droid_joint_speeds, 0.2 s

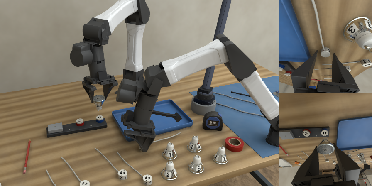R joints 2 -6 111 66 78 -58, 319 -291 112, 13 22 -97, -87 49 -1, 49. L joints 51 40 72 50 92 5, 353 -66 21, 20 -21 -96, 72 69 0, 48. Camera 1015 349 643, -73 -48 -48, -55 83 0

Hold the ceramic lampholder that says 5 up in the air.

[0.00, 0.00, 0.00, 0.00, 0.00, 0.00, 0.41, 0.00, 0.00, 0.07, -0.07, 0.00, 0.01, 0.36]
